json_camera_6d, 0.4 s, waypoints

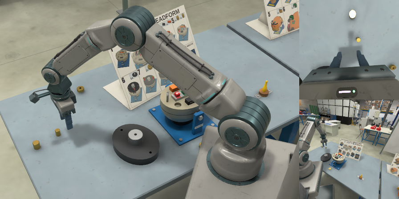R -296 76 1392, 1 75 67, -52 -57 64, 48. Base. Camera 1079, 1 -75 -66
{"arm": {"position": [-0.296, 0.076, 1.392], "rotation": [-0.854, 0.351, -0.385, -0.521, -0.566, 0.639], "gripper": 0.048}, "base": [0.000, 0.000, 0.000]}

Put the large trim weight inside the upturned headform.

{"arm": {"position": [-0.406, 0.132, 1.387], "rotation": [-0.853, 0.348, -0.388, -0.521, -0.568, 0.637], "gripper": 0.048}, "base": [0.000, 0.000, 0.000]}
